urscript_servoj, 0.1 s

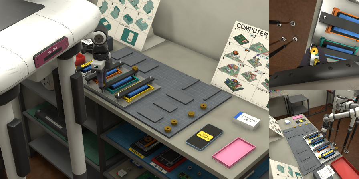R joints -74 109 100 137 83 69 -162, 566 42 922, 0 0 -100, 98 21 0, 25. Torso joints 672. Base. Camera -774 -891 1929, 73 42 -54, 49 -87 -2
servoj([-1.2930, 1.9110, 1.7374, 2.3921, 1.4468, 1.2129, -2.8317])
rq_move(197)
set_torso([0.672])
set_base([0.000, 0.000, 0.0000])

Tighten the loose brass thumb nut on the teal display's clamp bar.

servoj([-1.2966, 1.8846, 1.7243, 2.3925, 1.4586, 1.2416, -2.3219])
rq_move(224)
